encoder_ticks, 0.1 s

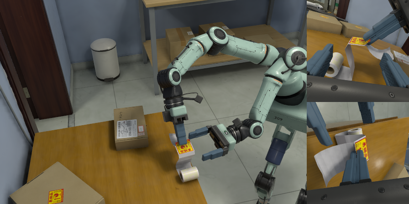R joints 53 42 62 65 -27 62 31, 505 -336 123, 37 44 -82, 53 63 57, 0. L joints -75 86 -55 88 -160 52 33, 470 -288 94, 82 -57 2, -56 -82 13, 93. Torso joints 275. Camera 1183 48 875, -65 -47 -60, -55 83 -6
2646,2532,2753,2789,1739,2753,2401,0,1193,3021,1424,3053,224,2642,2429,93,275

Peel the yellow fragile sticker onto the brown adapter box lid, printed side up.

2710,2559,2812,2820,1784,2710,2354,0,1182,3002,1430,3058,241,2610,2427,93,275
